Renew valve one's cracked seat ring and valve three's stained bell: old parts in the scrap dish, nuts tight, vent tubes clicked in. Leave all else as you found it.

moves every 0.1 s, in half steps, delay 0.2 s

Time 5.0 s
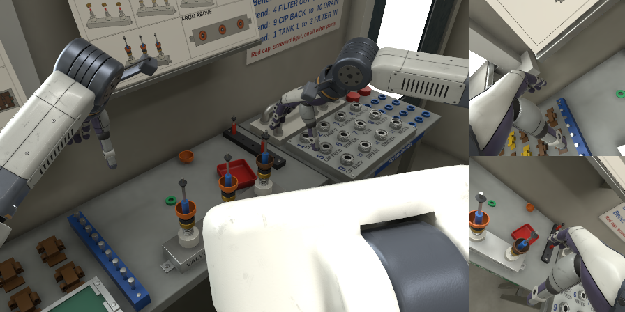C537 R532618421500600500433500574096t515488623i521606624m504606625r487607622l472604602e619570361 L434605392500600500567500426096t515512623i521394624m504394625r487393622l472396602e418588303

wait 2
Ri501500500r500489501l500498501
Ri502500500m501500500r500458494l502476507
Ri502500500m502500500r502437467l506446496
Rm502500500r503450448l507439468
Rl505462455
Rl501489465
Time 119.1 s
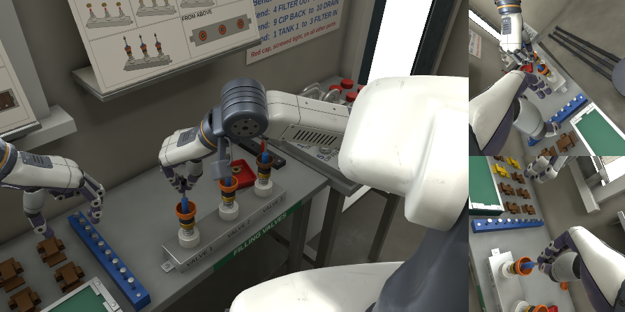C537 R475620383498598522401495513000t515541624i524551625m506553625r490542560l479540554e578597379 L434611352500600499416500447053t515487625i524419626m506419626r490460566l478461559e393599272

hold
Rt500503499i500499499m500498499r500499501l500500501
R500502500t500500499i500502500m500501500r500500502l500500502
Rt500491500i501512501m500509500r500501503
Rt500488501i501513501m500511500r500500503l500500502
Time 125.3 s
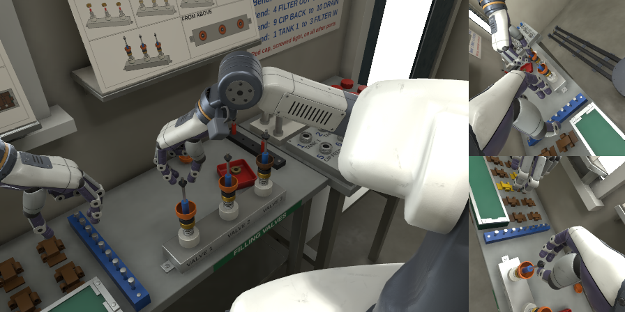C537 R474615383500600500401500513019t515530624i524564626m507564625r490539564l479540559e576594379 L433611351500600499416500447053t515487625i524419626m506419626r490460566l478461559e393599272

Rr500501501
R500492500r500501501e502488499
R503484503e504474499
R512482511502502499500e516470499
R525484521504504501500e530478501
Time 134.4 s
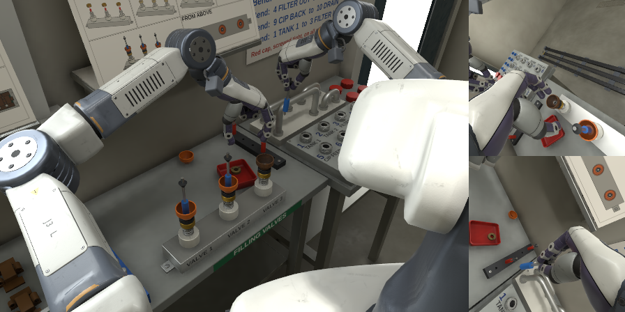C537 R533608461497597525405489530000t515539624i524552626m507552626r490541560l478540555e597591379 L507614414499600499403499474053t515487625i524419626m506419626r490460566l478461559e426588354

L537550531
L522534518500502500500e523510514
L509516508
hold
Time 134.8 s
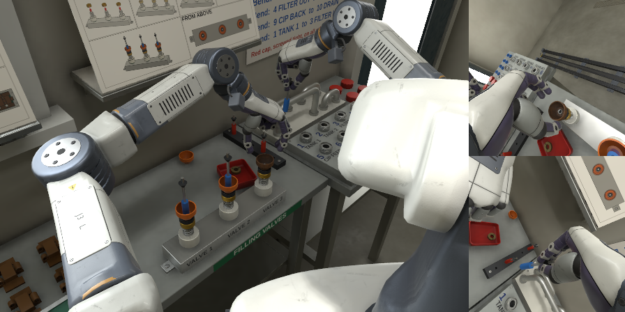C537 R533608461497597525405489530000t515539624i524552626m507552626r490541560l478540555e597591379 L516626422500600499402500478053t515487625i524419626m506419626r490460566l478461559e437594362

L500500500
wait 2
L500516500
L500532500t500495500i500505500m500505500
L498540501
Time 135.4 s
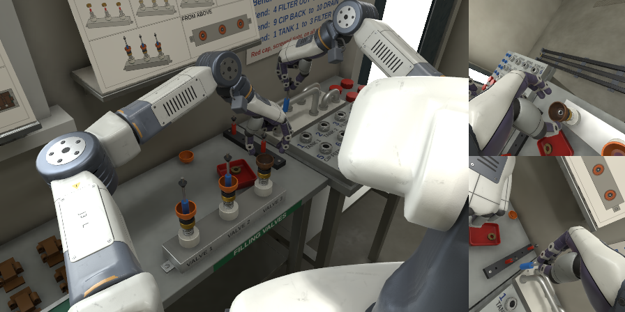C537 R533608461497597525405489530000t515539624i524552626m507552626r490541560l478540555e597591379 L517628422500600499402499478053t515487625i524419626m506419626r490460566l478461559e438594362

L499532502t500495500i500505500m500505500
L499520502t500495500i500506500m500505500
L500508500i500506500m500505500
Lt500495500i500506500m500506500
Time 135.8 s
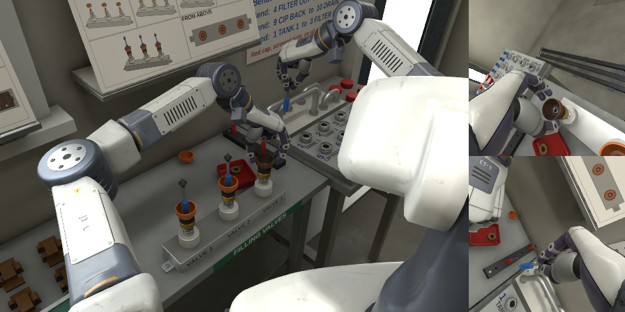C537 R533608461497597525405489530000t515539624i524552626m507552626r490541560l478540555e597591379 L517635422500600499402499478042t515482625i524424626m506425626r490460566l478461559e437599362

Lt500500499i500502500m500506500
Rt502505498i500498499m499498498 Lt500497499i500503499m500501499
Lt500492499i499504499m500502499r500500499l501499499
Lt501487498i499505499m500503498r500500497l501500497
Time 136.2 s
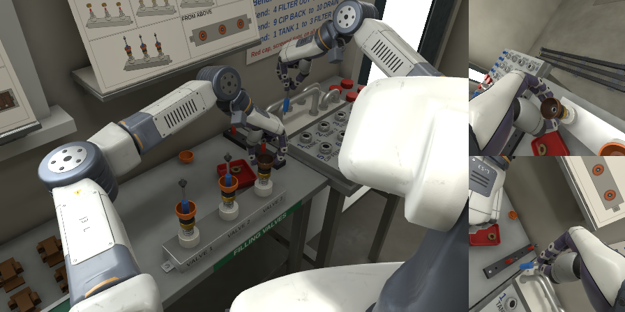C537 R533608461497597525405489530000t515539624i524552626m507552626r490541560l478540555e597591379 L517635422500600499402499478036t515481625i524429626m506429626r490460566l478461559e437599362

Rt501505499i499498499m500499500 Lt501486498i499506499m500505499l501500497
Lm500506498r500500497l501500497
L500490500i499507498r500500497l501500497
L500476500
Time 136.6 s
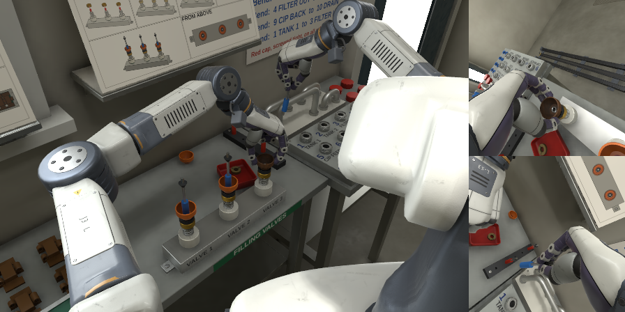C537 R533608461497597525405489530000t515538624i524549625m506552625r490541560l478540555e597591379 L516636422500600499402499478035t515479624i524429626m506429625r490460563l479461557e437599362

L499462502502498499500r500500497l500500498
L494460508500490500500
L483476520500478500500i499507499r499499497l500499498e492474494
L473506534500462500500
